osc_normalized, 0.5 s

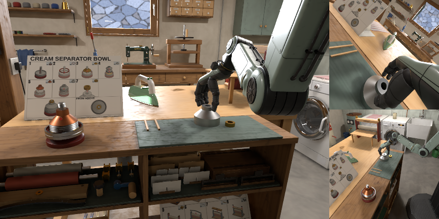R 596 -316 948, 0 1 -100, 99 -11 0, 65, tips 19 13 149, 27 97 150, 5 97 150, -16 98 146. Camera -19 345 1199, 77 -56 -30, -58 -81 2

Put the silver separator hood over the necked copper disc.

[-0.002, -0.002, -0.014, -0.012, 0.003, -0.014, -0.01, 0.006, 0.040, -0.002, 0.000, -0.028, -0.002, 0.000, -0.028, 0.000, 0.000, 0.000, 0.000]
